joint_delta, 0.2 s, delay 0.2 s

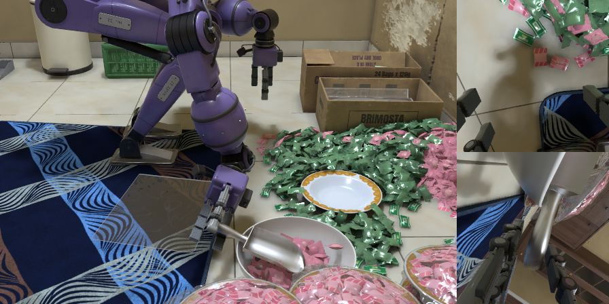R joints 40 44 -50 48 -3 -91 53, 238 -632 123, -25 -95 -18, 28 -25 93, 38. L joints 33 19 -21 110 6 -91 33, 400 100 165, 0 0 -100, 0 -100 0, 128. Torso joints 19. Camera 276 -1444 745, 0 88 -47, 100 0 0

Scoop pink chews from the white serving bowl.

R503496501491496502509500
